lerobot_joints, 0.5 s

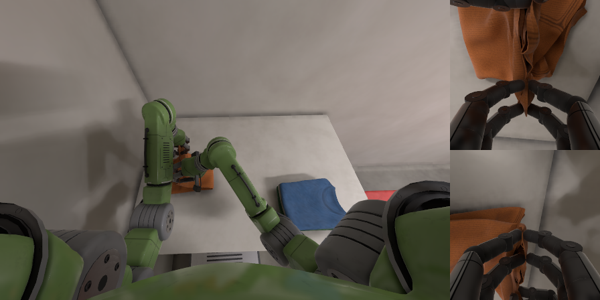R joints -35 -21 49 91 66 -108 -20, 367 166 136, 4 68 -73, -14 73 67, 0, tips 18 -10 145, 18 5 143, -18 8 144, -18 -7 144. L joints -4 -15 64 74 114 155 31, 495 174 133, 13 0 -99, -7 100 -1, 1, tips 18 9 144, 18 -8 143, -18 -8 144, -18 8 144. Torso joints 689. Base. Head -3 58. Camera 101 -3 742, 53 -3 -85, -5 -100 0
{"right_j1.pos": -35.1, "right_j2.pos": -20.8, "right_j3.pos": 48.6, "right_j4.pos": 91.0, "right_j5.pos": 66.4, "right_j6.pos": -107.7, "right_j7.pos": -19.6, "right_grip.pos": 0, "right_thumb_x.pos": 18.4, "right_thumb_y.pos": -9.8, "right_thumb_z.pos": 145.2, "right_index_x.pos": 18.4, "right_index_y.pos": 5.2, "right_index_z.pos": 143.2, "right_middle_x.pos": -18.4, "right_middle_y.pos": 8.1, "right_middle_z.pos": 144.1, "right_ring_x.pos": -18.4, "right_ring_y.pos": -7.3, "right_ring_z.pos": 143.7, "left_j1.pos": -3.5, "left_j2.pos": -15.3, "left_j3.pos": 63.7, "left_j4.pos": 74.2, "left_j5.pos": 113.9, "left_j6.pos": 154.6, "left_j7.pos": 31.5, "left_grip.pos": 1, "left_thumb_x.pos": 18.5, "left_thumb_y.pos": 9.5, "left_thumb_z.pos": 144.3, "left_index_x.pos": 18.4, "left_index_y.pos": -7.7, "left_index_z.pos": 143.3, "left_middle_x.pos": -18.4, "left_middle_y.pos": -7.9, "left_middle_z.pos": 143.5, "left_ring_x.pos": -18.4, "left_ring_y.pos": 8.0, "left_ring_z.pos": 143.7, "t1.pos": 689.3, "forward.pos": 0.0, "left.pos": 0.0, "turn_left.pos": 0.0, "pan.pos": -2.9, "tilt.pos": 57.9}

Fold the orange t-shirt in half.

{"right_j1.pos": -39.8, "right_j2.pos": -14.1, "right_j3.pos": 41.9, "right_j4.pos": 82.9, "right_j5.pos": 62.2, "right_j6.pos": -97.1, "right_j7.pos": -23.1, "right_grip.pos": 0, "right_thumb_x.pos": 18.5, "right_thumb_y.pos": 10.5, "right_thumb_z.pos": 134.0, "right_index_x.pos": 18.4, "right_index_y.pos": -19.5, "right_index_z.pos": 128.9, "right_middle_x.pos": -18.4, "right_middle_y.pos": -18.7, "right_middle_z.pos": 128.8, "right_ring_x.pos": -18.4, "right_ring_y.pos": 17.9, "right_ring_z.pos": 129.0, "left_j1.pos": 4.0, "left_j2.pos": -12.4, "left_j3.pos": 56.0, "left_j4.pos": 73.2, "left_j5.pos": 120.0, "left_j6.pos": 149.3, "left_j7.pos": 29.2, "left_grip.pos": 0, "left_thumb_x.pos": 18.4, "left_thumb_y.pos": -9.1, "left_thumb_z.pos": 134.3, "left_index_x.pos": 18.4, "left_index_y.pos": 16.4, "left_index_z.pos": 129.6, "left_middle_x.pos": -18.4, "left_middle_y.pos": 17.3, "left_middle_z.pos": 129.0, "left_ring_x.pos": -18.4, "left_ring_y.pos": -16.6, "left_ring_z.pos": 129.2, "t1.pos": 689.3, "forward.pos": 0.0, "left.pos": 0.0, "turn_left.pos": 0.0, "pan.pos": -2.9, "tilt.pos": 57.9}
